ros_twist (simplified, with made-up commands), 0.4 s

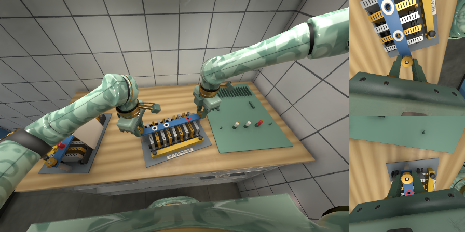R 470 -161 107, 0 0 -100, -94 -35 0, 27. L 405 110 108, 0 0 -100, -95 30 0, 27. Base. Camera 152 -8 517, 61 -6 -79, -10 -100 0

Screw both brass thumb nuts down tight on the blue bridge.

right_twist: {linear: {x: 0.000, y: -0.001, z: 0.000}, angular: {x: -0.01, y: 0.01, z: -0.85}}
right_gripper: {position: 0.000}
left_twist: {linear: {x: 0.000, y: 0.001, z: 0.002}, angular: {x: 0.00, y: 0.01, z: -0.86}}
left_gripper: {position: 0.000}
cmd_vel: {linear: {x: 0.000, y: 0.000}, angular: {z: 0.000}}
